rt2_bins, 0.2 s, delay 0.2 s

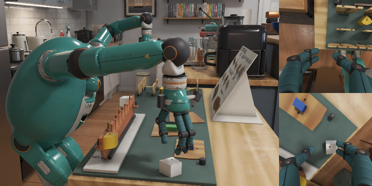R 567 -588 79, 0 1 -100, 65 -76 -1, 55, tips 0 -37 145, 12 35 147, -12 35 146. L 341 409 163, 0 -1 -100, 2 -100 1, 34, tips 0 26 145, 12 -25 147, -12 -25 147. Base. Camera 613 -1328 384, -17 96 -23, 98 18 0

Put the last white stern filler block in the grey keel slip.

0 128 128 128 128 128 128 142 128 128 128 128 128 128 128 128 128 128 128 128 128 128 128 186 128 128 128 128 128 128 128 128 128 129 120 129
